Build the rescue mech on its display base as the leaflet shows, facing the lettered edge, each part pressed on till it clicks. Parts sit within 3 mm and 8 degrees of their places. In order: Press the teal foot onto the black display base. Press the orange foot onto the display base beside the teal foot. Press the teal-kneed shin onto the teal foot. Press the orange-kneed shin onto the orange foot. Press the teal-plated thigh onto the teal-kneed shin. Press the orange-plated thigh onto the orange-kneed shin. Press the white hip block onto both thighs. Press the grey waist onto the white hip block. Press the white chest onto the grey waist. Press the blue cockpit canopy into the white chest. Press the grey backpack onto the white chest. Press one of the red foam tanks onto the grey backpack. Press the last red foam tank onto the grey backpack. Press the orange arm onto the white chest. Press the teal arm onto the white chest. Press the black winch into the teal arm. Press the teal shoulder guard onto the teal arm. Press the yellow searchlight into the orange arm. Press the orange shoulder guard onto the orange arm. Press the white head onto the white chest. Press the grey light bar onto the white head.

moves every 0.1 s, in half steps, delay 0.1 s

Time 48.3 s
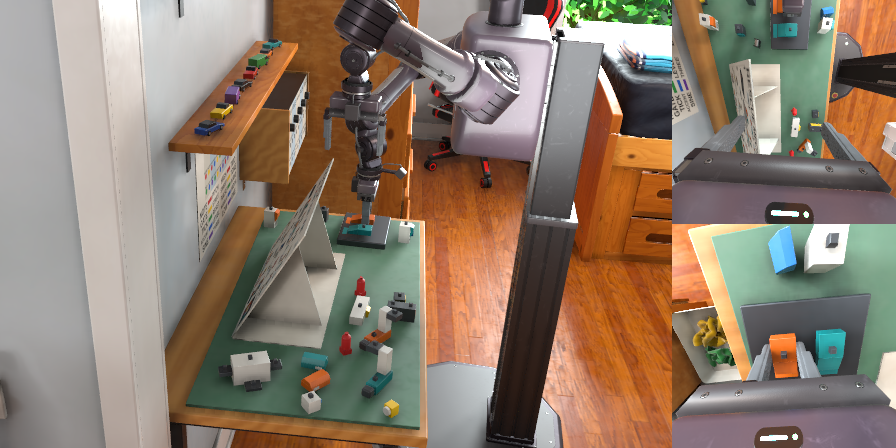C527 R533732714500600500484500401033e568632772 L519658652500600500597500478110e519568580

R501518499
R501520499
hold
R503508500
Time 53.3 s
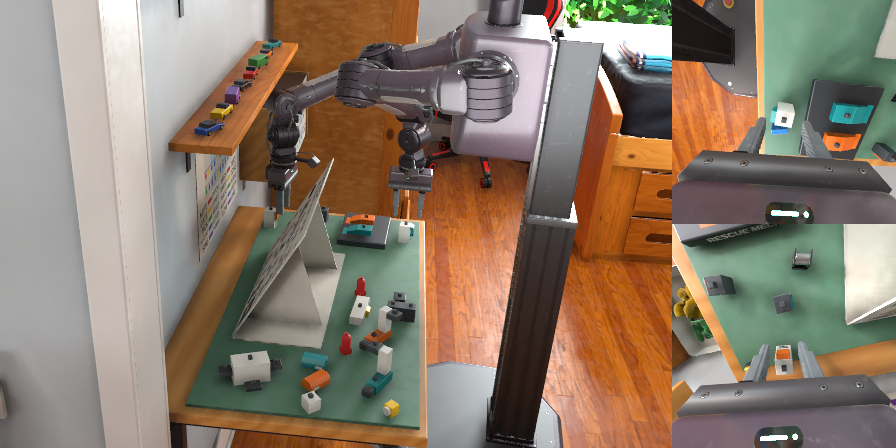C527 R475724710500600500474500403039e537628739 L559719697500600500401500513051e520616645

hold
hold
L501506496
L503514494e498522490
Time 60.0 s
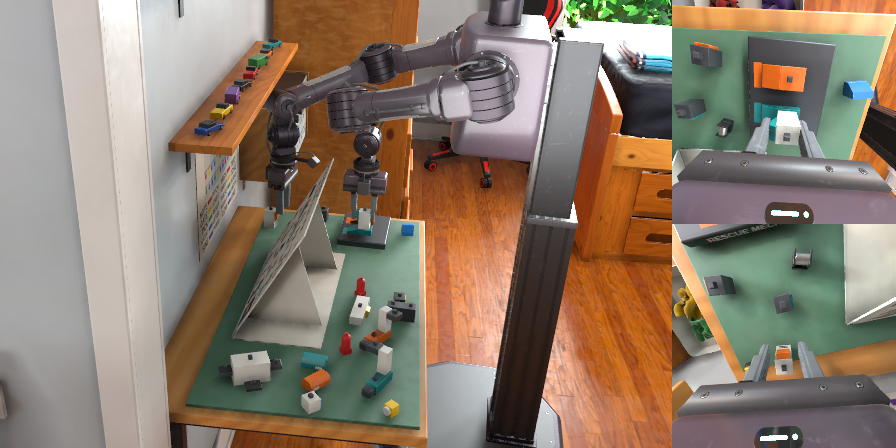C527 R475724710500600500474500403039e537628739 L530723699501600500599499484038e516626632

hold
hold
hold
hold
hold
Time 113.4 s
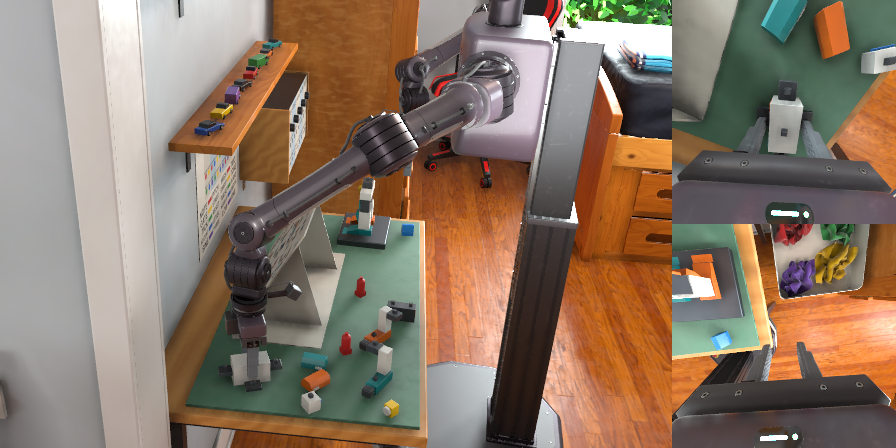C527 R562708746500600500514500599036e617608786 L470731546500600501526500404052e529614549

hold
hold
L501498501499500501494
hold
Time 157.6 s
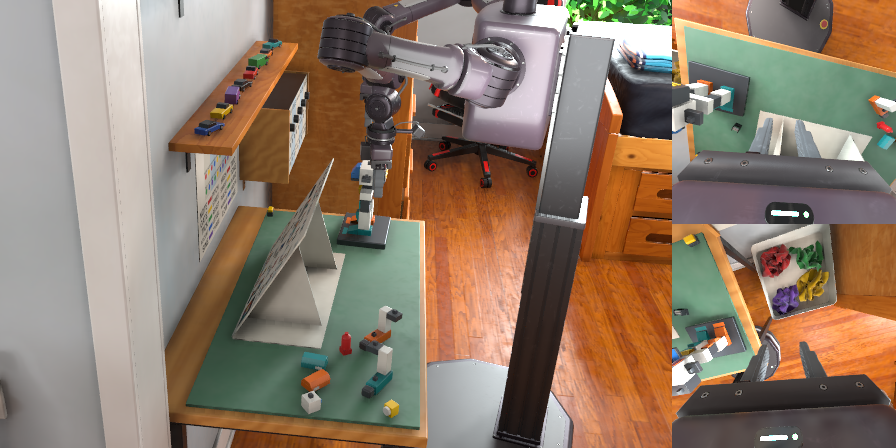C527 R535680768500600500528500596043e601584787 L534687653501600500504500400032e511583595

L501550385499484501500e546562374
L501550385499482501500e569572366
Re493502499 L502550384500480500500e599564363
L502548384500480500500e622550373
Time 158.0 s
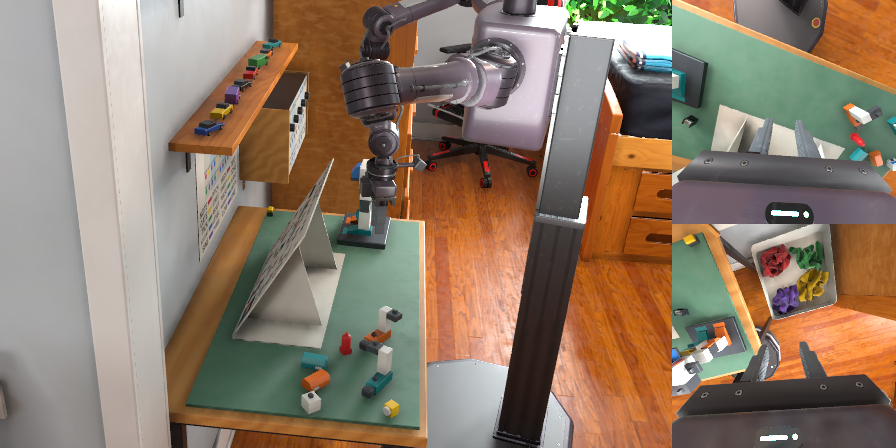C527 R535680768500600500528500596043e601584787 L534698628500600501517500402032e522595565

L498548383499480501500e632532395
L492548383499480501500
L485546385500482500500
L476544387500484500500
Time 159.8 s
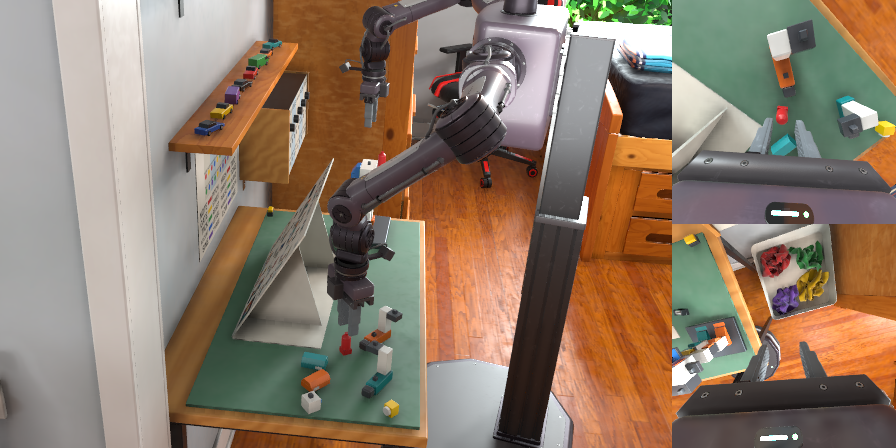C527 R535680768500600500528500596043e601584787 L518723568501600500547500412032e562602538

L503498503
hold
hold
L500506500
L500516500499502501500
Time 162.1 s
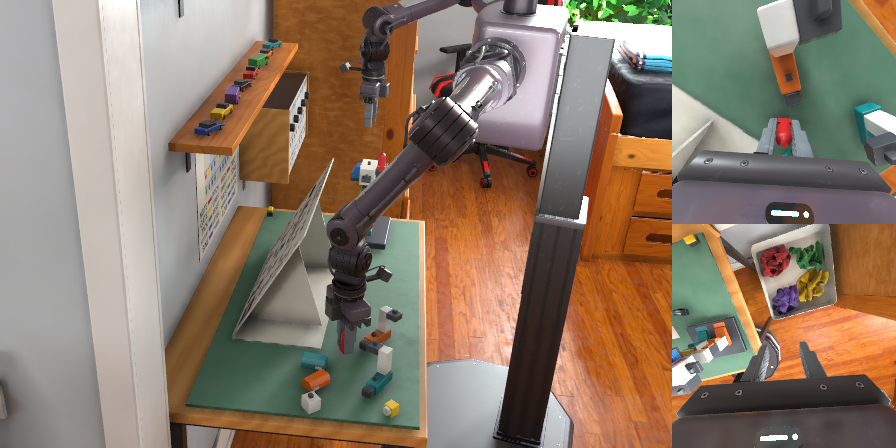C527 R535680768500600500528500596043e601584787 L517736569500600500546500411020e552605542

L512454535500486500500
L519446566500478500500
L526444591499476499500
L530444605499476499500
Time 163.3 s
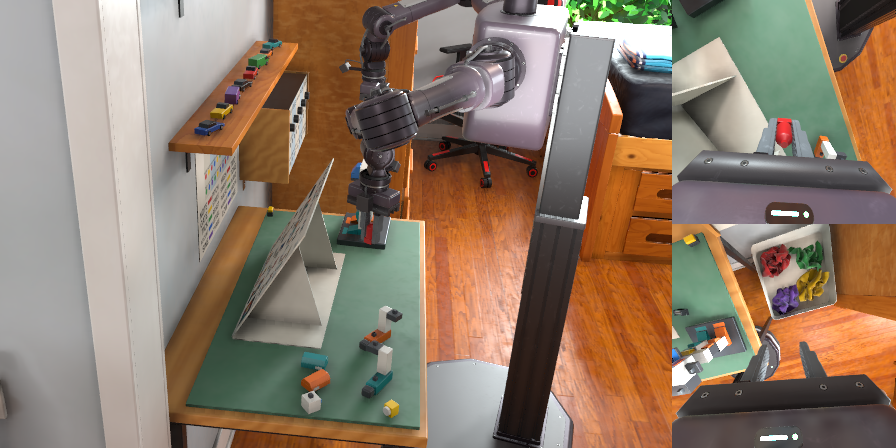C527 R535680768500600501528499596043e601584787 L531700630500600500581501441020e529606557

Re497502500 L519438614499480499500e417426643
L519438614500482500500e443416647
L519440614500482500500e466420639
L519442614501482499500e488424629
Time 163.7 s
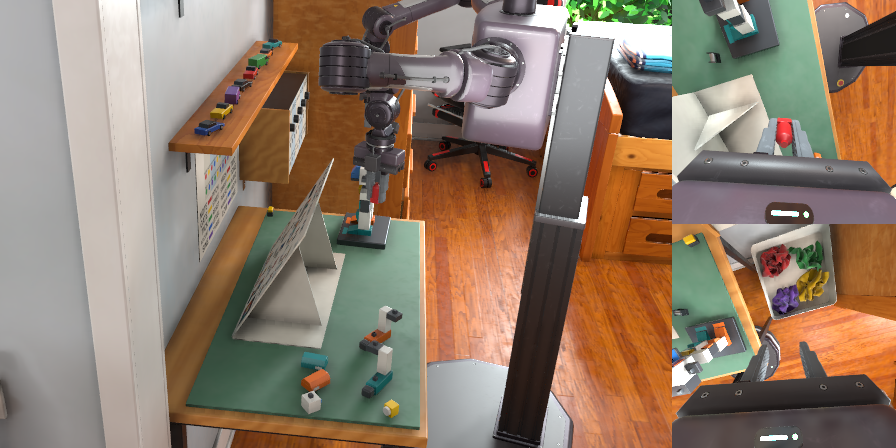C527 R535681768500600500528500596043e601584788 L534686655500600500588500453020e511592588

L517444615501482499500e505430623
L516448617500484500500e512454616
L516452620501484501500e515476605
L516460620503482500500e530470605
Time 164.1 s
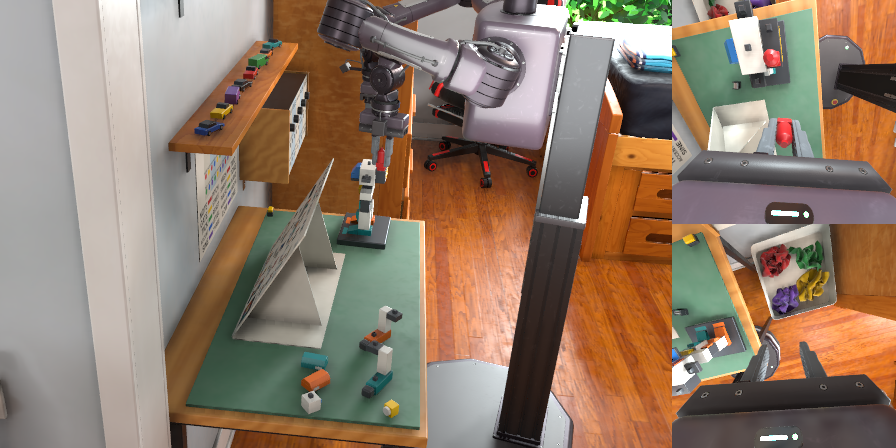C527 R535680768500600500528500596043e601584788 L537675678500600499593500464020e511578616

L516472614503482500500e538472601
L514496598501482501500e532498590
L511520577501484501500e524522575
L507542546501488499500e513534552
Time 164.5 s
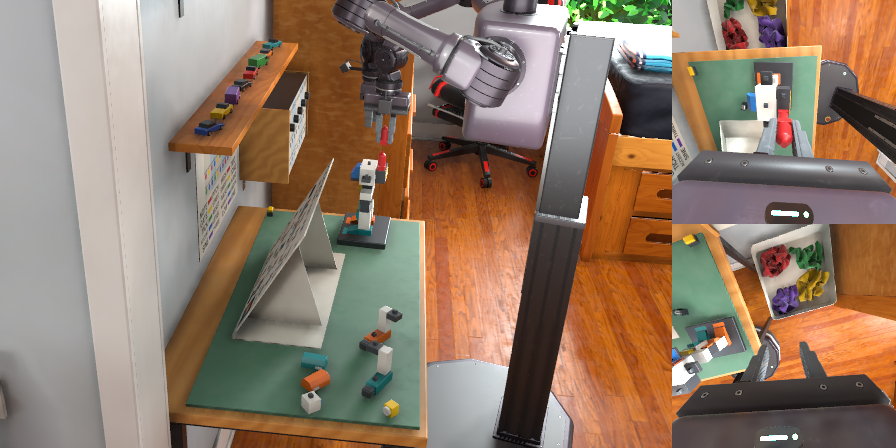C527 R535680768500600500528500596043e601584788 L541671705500600499598500479020e518573638

L503554521501490499500
L502546507
L501530499501498501500
L503514497
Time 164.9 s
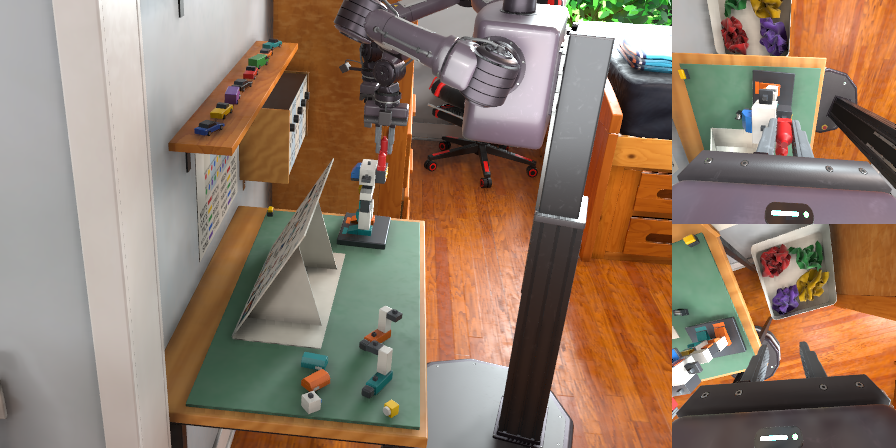C527 R535680768500600500528500596043e601584788 L541681711501600500599499485020e520580646

hold
hold
hold
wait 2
L500500494
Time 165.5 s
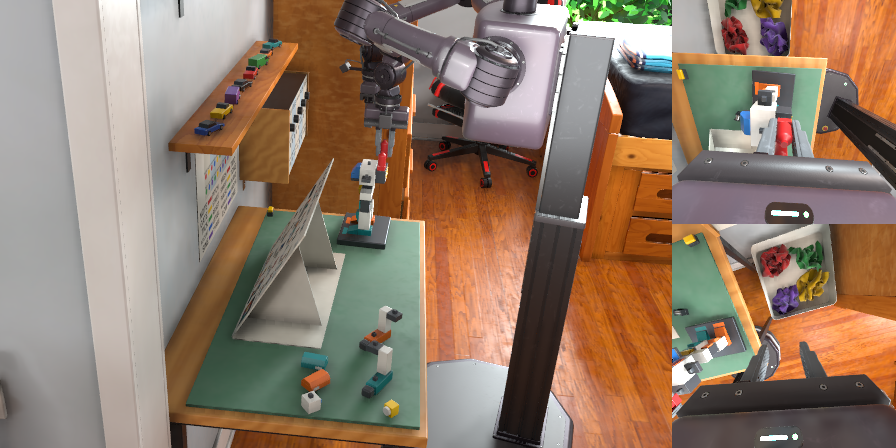C527 R535680768500600500528500596043e601584788 L541682711500600500599500485020e519581647

L501500493
hold
L501498496
hold
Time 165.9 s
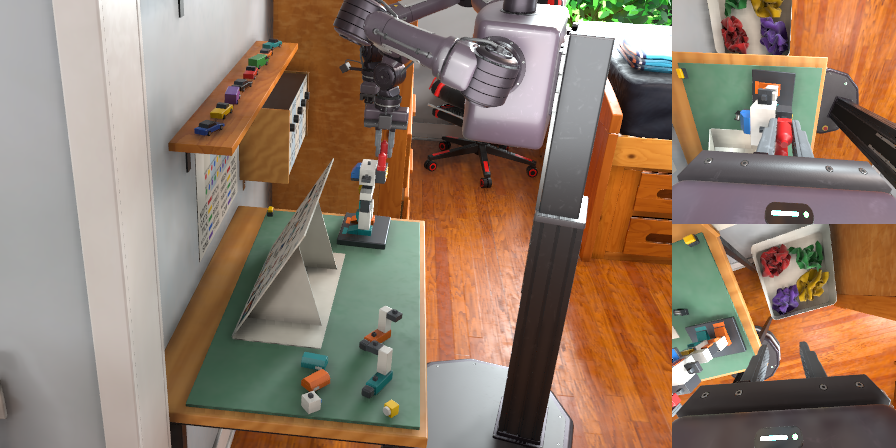C527 R535680768500600500528500596043e601584788 L541682710500600500599500485020e519582646

hold
L501504499
L501510499
L501514499
L501516499
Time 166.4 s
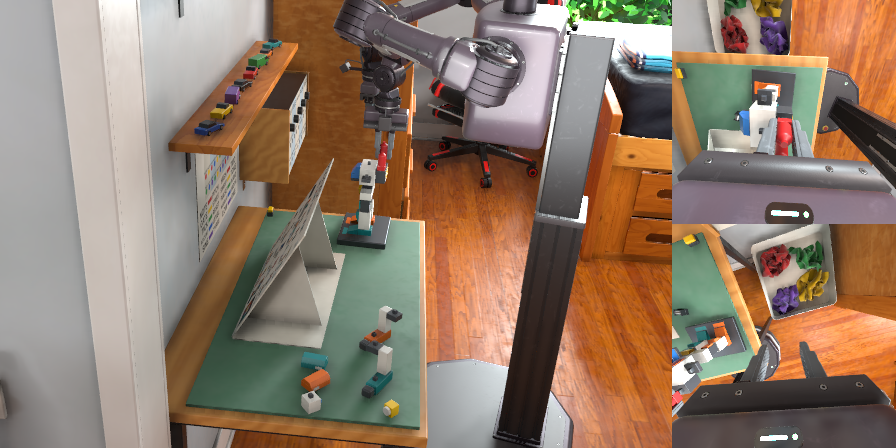C527 R535680768500600500528500596043e601584788 L541683710500600500599500485020e519582646

L501520499
L501522496
L501518496
L500522494
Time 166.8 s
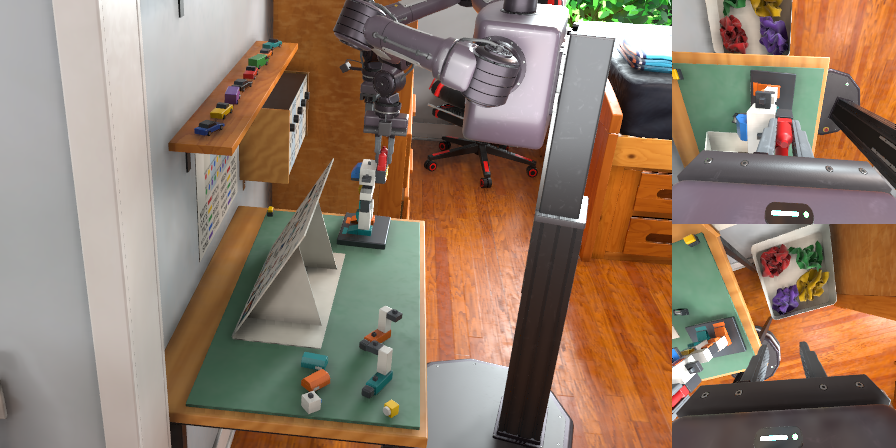C527 R535680768500600500528500596043e601584788 L541687710500600500599500485020e519584647

L498524496
L497520495
L498510496
L498500496
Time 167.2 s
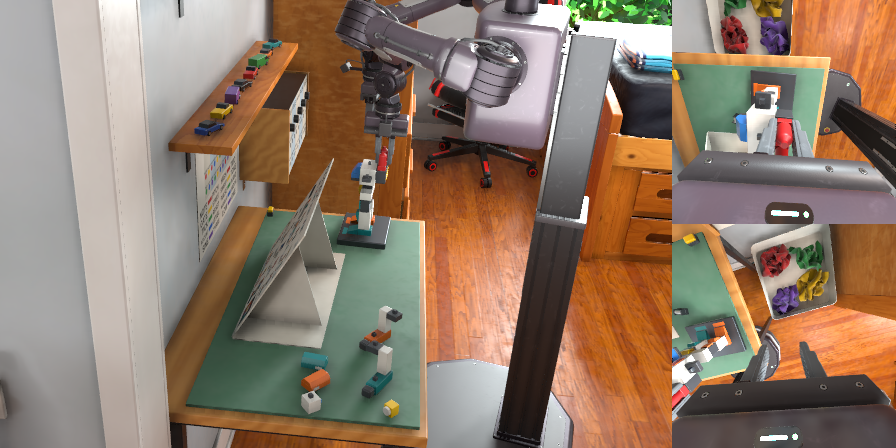C527 R535680768500600500528500596043e600584787 L542687710499600500599501484020e519585648

L500500494
hold
hold
hold
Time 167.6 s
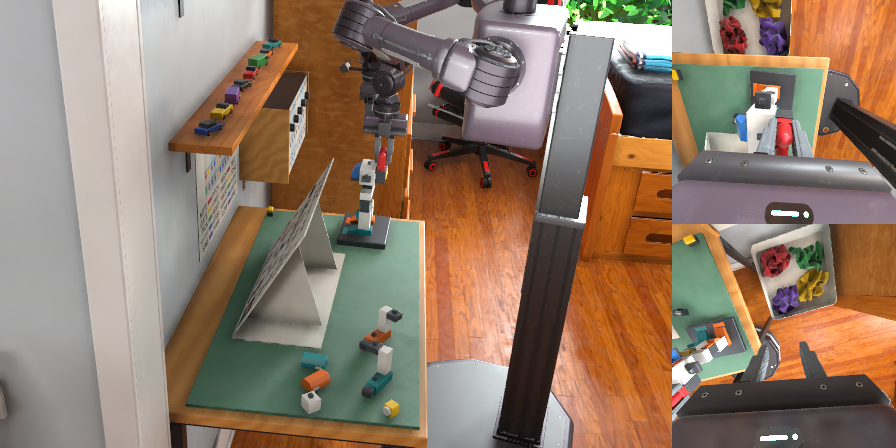C527 R535681768500600500528500596043e601584788 L541687710501600500599499484020e519585647

L500498494499500501510
L500498494499500501509
hold
hold
hold
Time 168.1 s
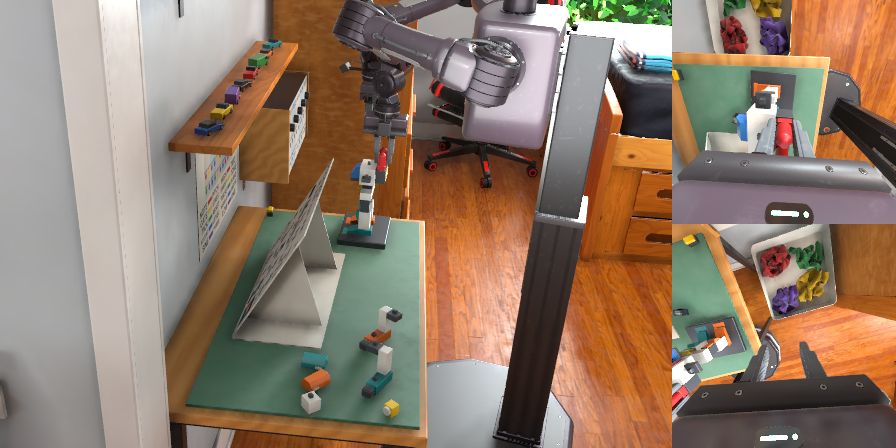C527 R535680768500600500528500596043e601584788 L541687710500600500599500484029e519585647

L501498499
hold
L501496499
L503486497e503488500
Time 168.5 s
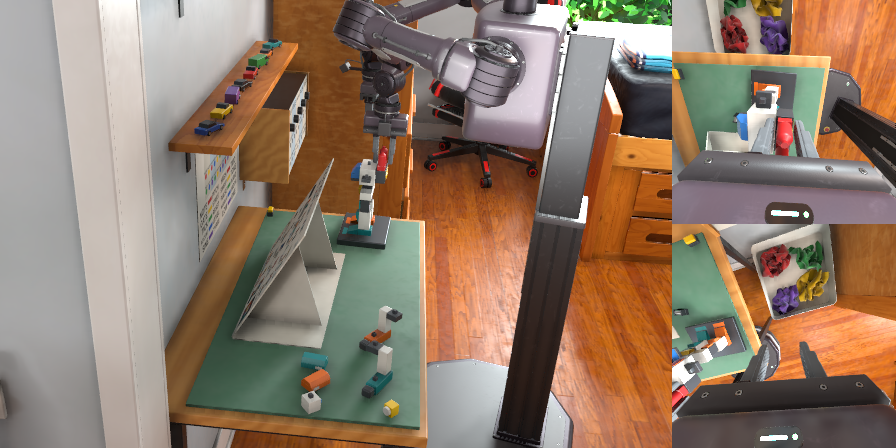C527 R535680768500600500528500596043e601584788 L541687710500600500599500484028e519585647

L503472497e504482498
L501450496e504474493
L501432493500498500500e502464483
L500438479500492500500e496466472
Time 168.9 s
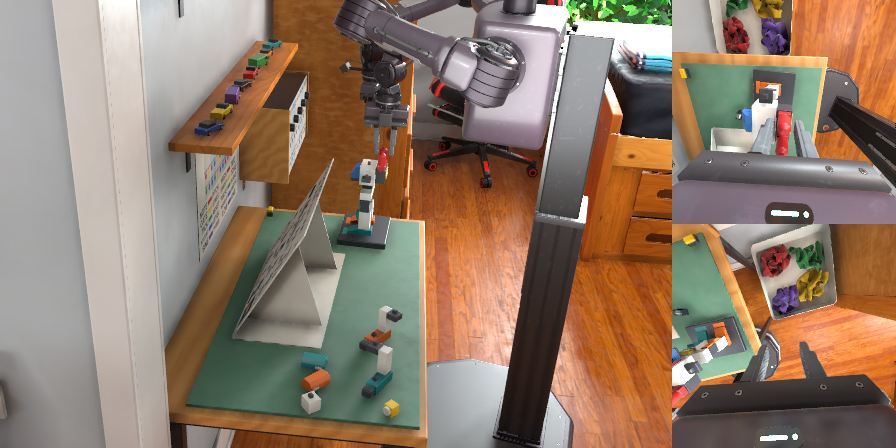C527 R535680768500600500528500596043e601584788 L541679710500600500599500485028e519580646

L499456459500486500508
L496482427500482500500
L492506398500480500500
L492526383500478497500e467514405
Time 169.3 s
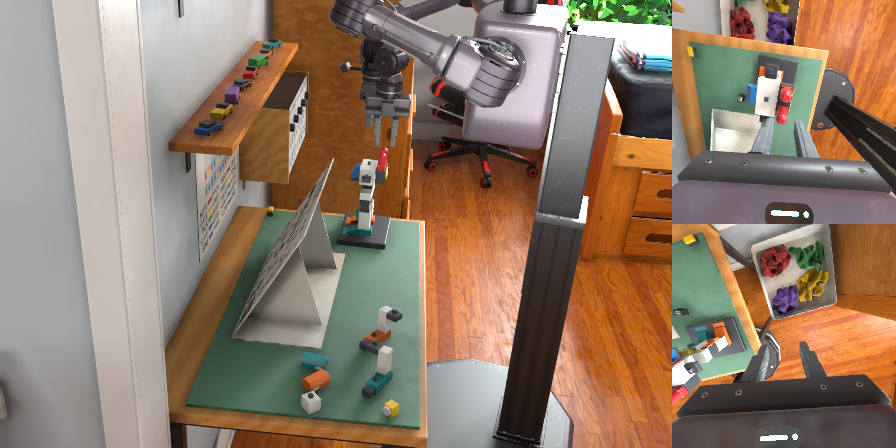C527 R535680768500600500528500596043e601584788 L541671701499600500600501494028e516575636

L492538377499476499500e472518402
L492544377500476500500e481526399
L491550379500476500500e487530394
L489552380500476500500e497534395
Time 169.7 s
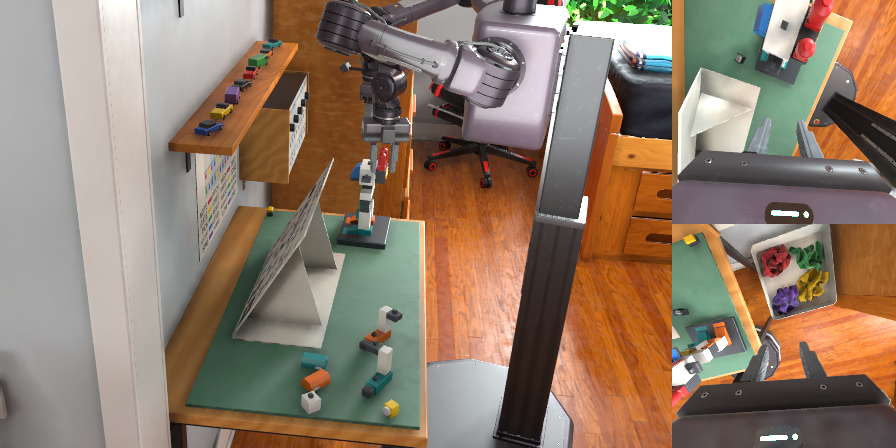C527 R535680768500600500528500596043e601584788 L538680672500600501599500514036e510579614

L489554380500474500500e507534388
L491554382500472500500
L492554383500472500500e533550376
L495552383499474499500e554562363
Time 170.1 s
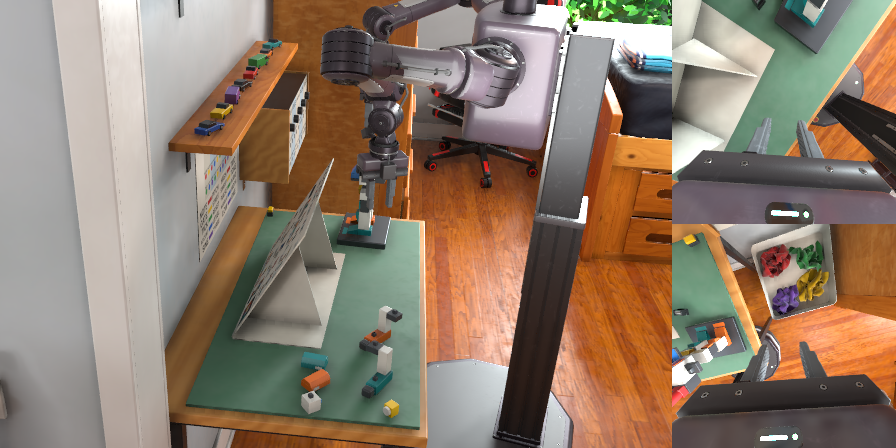C527 R535680768500600500528500596043e601584788 L536692646500600501594500534036e512587588

L498548380499474501500e580566354
L505544375499474501500
L509540373500474500500
L512534379500474500500
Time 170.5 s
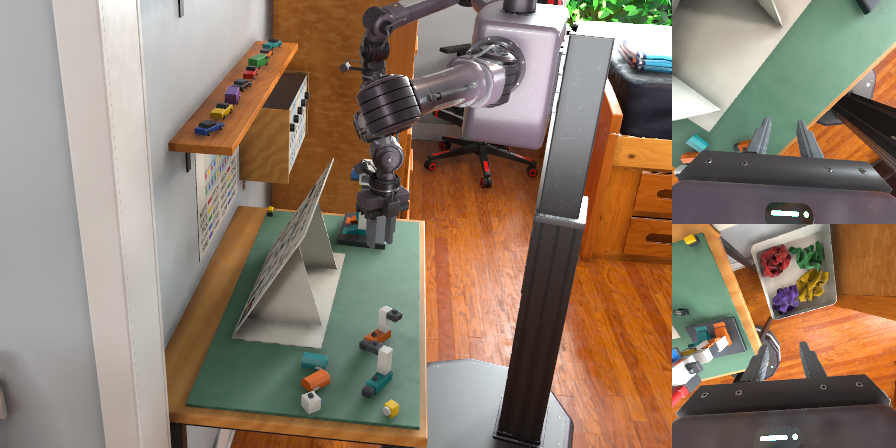C527 R535680768500600500528500596043e601584788 L535702623500600500587500550036e530599556

L518528382500476500500
L521526384500478500500e653498441
L521524387499478501500
L519520404497482500500
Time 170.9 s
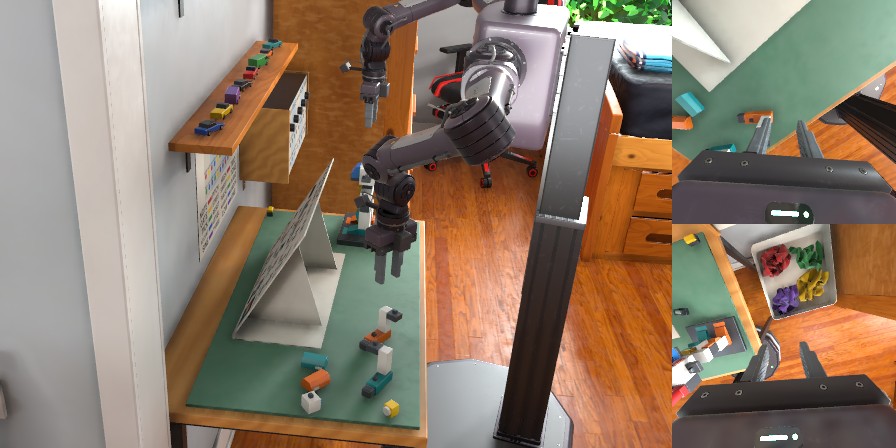C527 R535680768500600500528500596043e601584788 L540710593501600501575499566036e566602537

L513518428499484501500
L509516457499490501500
L507514480500494500500
L504508493
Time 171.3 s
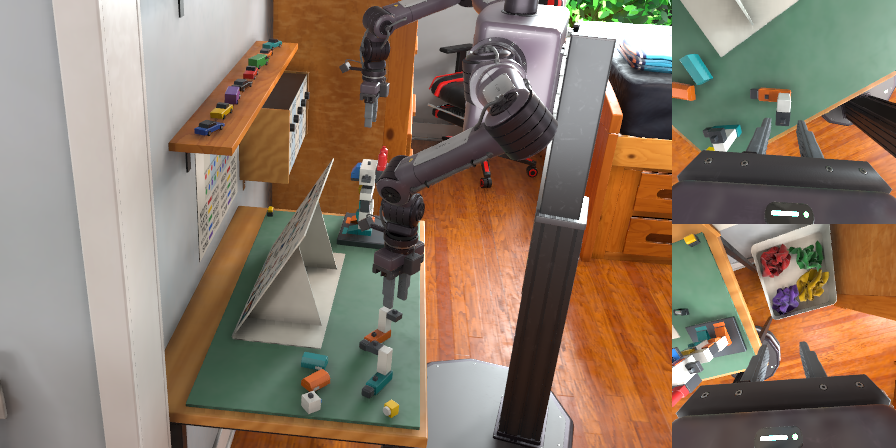C527 R535680768500600500528500596043e601584787 L542713580500600500568500573036e581598535

L501502499
hold
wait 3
L503500503
L502500504
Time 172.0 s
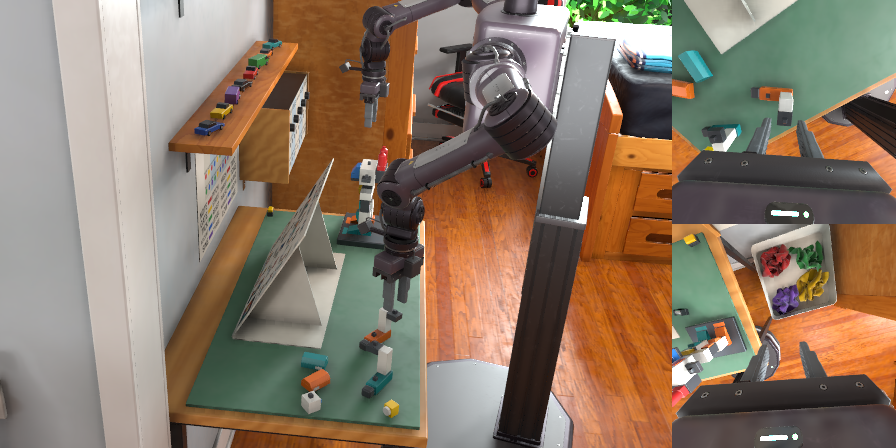C527 R535680768500600500528500596043e601584787 L542714579500600500567500574036e581598535

hold
L501498501
hold
hold
L503506500
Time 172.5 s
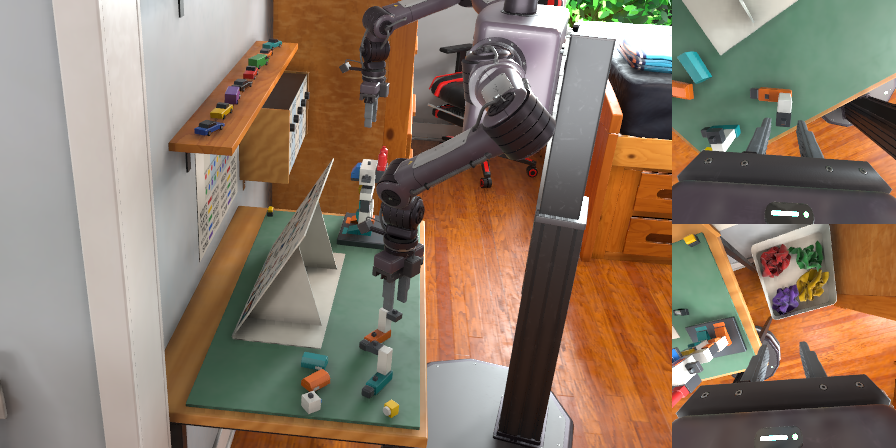C527 R535680768500600500528500596043e601584787 L542714580500600500567500574036e581598535

L503516500
L501526499e465498503
L501532499500500500494e451496504
L501526501e459500504
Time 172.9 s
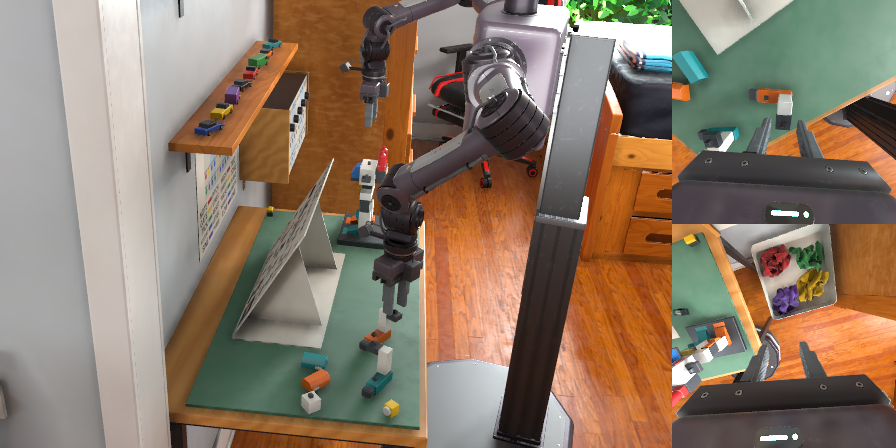C527 R535680768500600500528500596043e601584787 L542718579500600500567500574036e577598535

L501516501e475502504
L503506500
hold
L501498499499500501494
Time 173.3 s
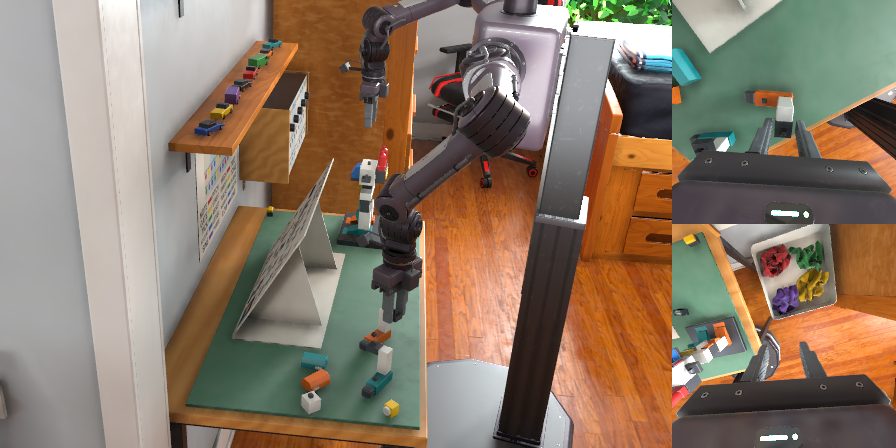C527 R535680768500600500528500596043e601584787 L542722580501600500567500574030e571598536

hold
L501500501500500500494
hold
L501500501500500500494
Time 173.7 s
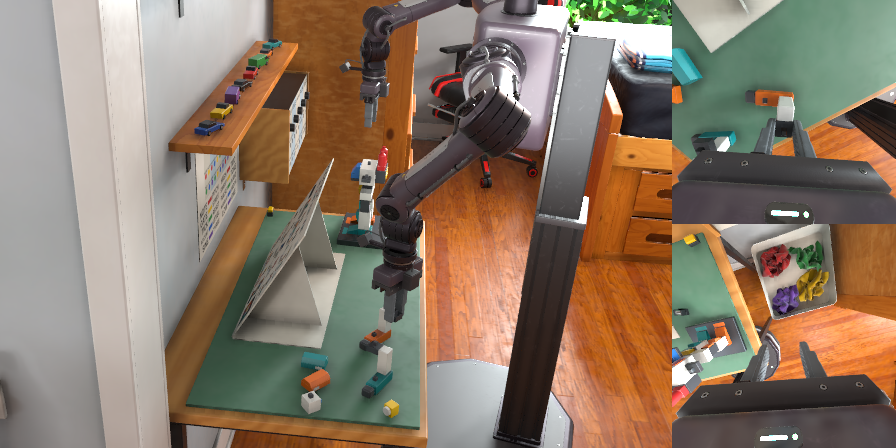C527 R535680768500600500528500596043e601584787 L542722579500600500567500574024e571598536

hold
hold
L501486501
L501474501
L501470511501502501500
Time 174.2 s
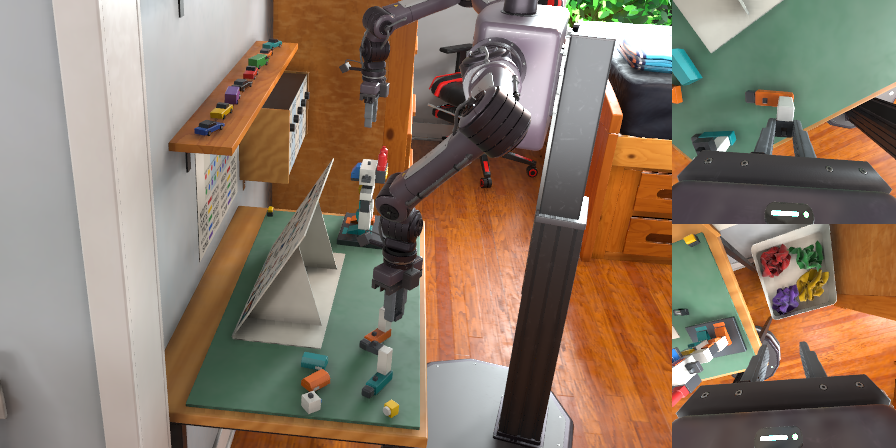C527 R535680768500600500528500596043e601584787 L542721580500600500567500574023e572598536

L499472531501504501500
L495476563500506500500
L489480590500510500500
L487480610499512499500
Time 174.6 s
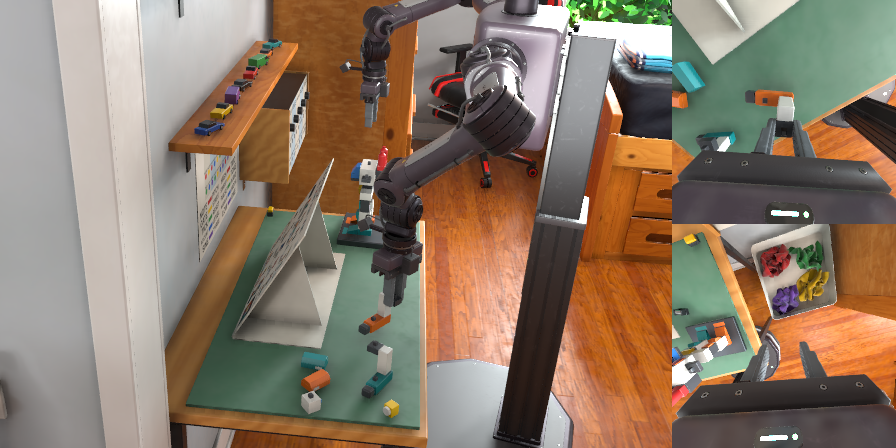C527 R535680768500600501528500596043e601584787 L541715587500600500569500572023e570598536

L485478624500514500500
L485472627500514500500e355538577
L487466625500514500500e358528601
L484458623500516500500e373516612
